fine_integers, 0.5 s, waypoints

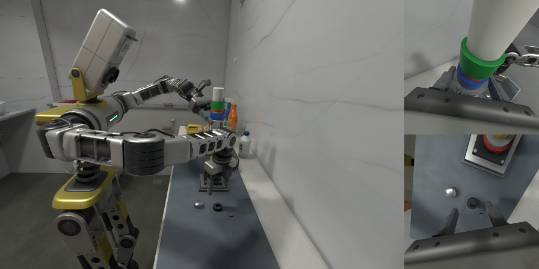R 518 -147 100, -4 8 -100, 85 53 1, 62. L 520 5 321, 62 -60 -50, -70 -71 -1, 71. Base. Camera 414 -752 539, 6 93 -35, 100 -5 4
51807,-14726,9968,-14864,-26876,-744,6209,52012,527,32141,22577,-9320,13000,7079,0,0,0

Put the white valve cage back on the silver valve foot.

52370,-15809,7325,-13401,-28461,-117,6209,52022,591,32197,22579,-9313,13008,6064,0,-1,0
